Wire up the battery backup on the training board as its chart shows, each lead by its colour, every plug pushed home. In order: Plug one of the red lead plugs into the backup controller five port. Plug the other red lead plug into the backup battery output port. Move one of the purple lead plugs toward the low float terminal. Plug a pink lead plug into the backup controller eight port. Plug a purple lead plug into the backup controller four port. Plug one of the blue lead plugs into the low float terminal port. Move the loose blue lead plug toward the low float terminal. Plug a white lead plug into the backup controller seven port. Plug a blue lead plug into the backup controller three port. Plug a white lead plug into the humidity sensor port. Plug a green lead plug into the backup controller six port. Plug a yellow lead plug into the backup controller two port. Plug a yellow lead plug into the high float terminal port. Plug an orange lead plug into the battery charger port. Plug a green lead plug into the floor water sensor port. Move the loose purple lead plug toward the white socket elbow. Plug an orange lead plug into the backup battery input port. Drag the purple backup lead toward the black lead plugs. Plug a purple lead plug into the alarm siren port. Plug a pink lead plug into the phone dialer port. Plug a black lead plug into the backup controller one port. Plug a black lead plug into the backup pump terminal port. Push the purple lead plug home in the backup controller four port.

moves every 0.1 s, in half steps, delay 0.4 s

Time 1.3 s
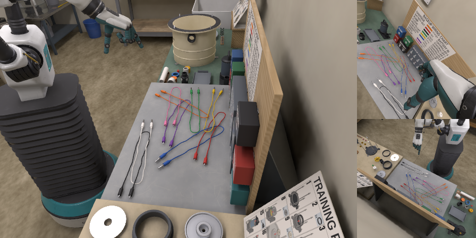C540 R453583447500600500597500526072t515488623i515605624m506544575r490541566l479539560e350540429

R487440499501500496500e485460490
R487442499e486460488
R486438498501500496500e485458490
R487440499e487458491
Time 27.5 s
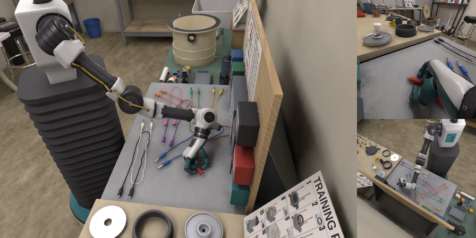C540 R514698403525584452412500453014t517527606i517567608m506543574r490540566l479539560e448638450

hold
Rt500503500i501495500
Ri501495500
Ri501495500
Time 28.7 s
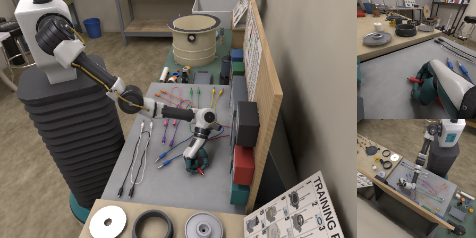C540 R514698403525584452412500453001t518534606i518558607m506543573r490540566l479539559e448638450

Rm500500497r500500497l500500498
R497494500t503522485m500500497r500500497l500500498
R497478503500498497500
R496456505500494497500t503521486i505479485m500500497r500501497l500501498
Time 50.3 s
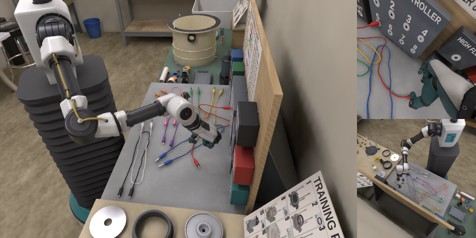C540 R519675421489599513599512495037t515511613i515582613m507544574r490540566l478539560e421623395

R489494504499566492500
R486494504502566489500
R480496504502564486500
R479494503502564483500
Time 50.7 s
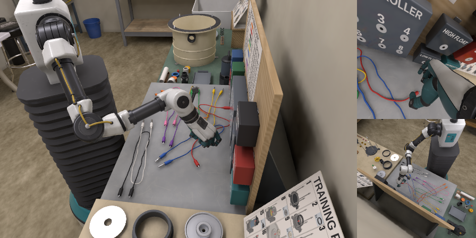C540 R519674422496599515586511451037t515511613i515582613m507544574r490540566l478539560e421633404

R476494503499562480500
R472494505500564479500
R469498505500562476500
R470502503498562475500
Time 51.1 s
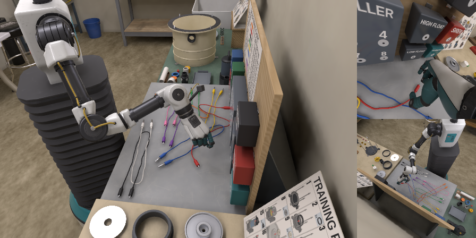C540 R517673422512598515556505417037t515511613i515582613m507544574r490540566l478539560e420641414

R468512504498562475500
R468518504498560475500
R469536502497554476500
R475550502496550478500
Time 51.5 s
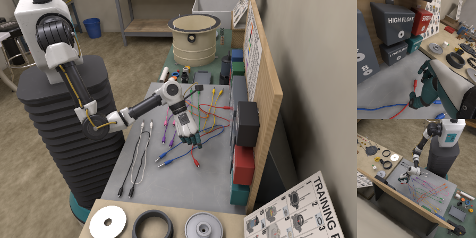C540 R512672422533594505515500401037t515511613i515582613m507544574r490540566l478539560e418648424

R484556500495534485500
R496548499
R500528500500502497500
hold
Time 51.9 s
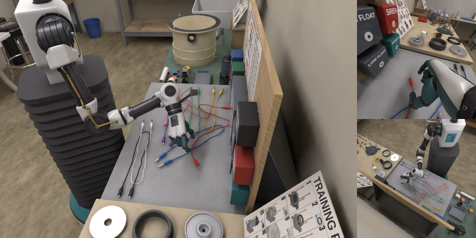C540 R507678421547587487475500403037t515511613i515582613m507544574r490540566l478539560e414654436

R499498502
hold
R500496500500502500500t501504496i501495494
R503498497500512500500t502512493i502488494
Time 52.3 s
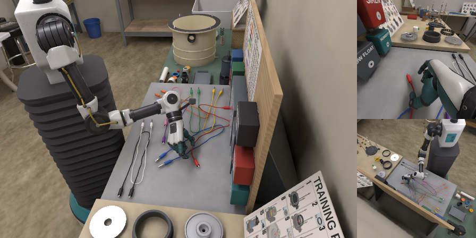C540 R506686421550584481464500407037t515511613i515582613m507544574r490540566l478539560e413655441

R507500492499524502500t502511495i502489496
R511504491499530502500t502509497
R512506489500532500500t500502499i500495500
R511510488500532500500i500497500
R509510489500532500500t500499500
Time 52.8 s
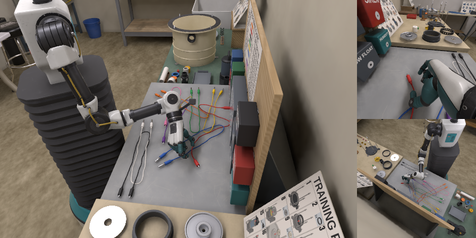C540 R506686420550584479462500408029t516516609i516576609m507544574r490540566l478539560e413655441

R509512489500532500500t501503500
R509514489500532500500t500502500i500497499l500500499
R511516488500532500500t500503500i500500499l501500500
R511516488500530500500t500501500i500501500
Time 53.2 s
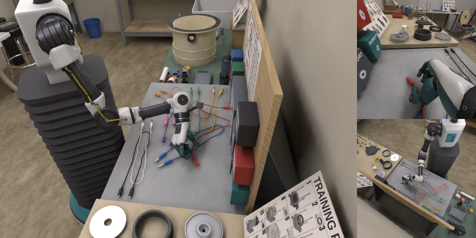C540 R508688418544584469442500418017t517523606i517568608m507544574r490540566l478539560e423653445

R505518494500520500500
R500522497
R496522502
R496516502
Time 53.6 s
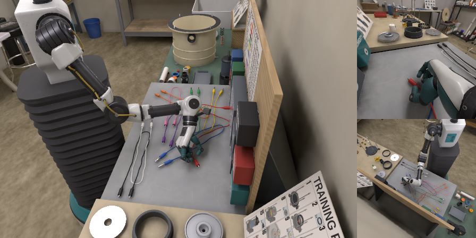C540 R510692415536584460425500433014t517526606i517566607m507544574r490540566l479539559e433649449

R497508503
hold
Rl500501500
hold
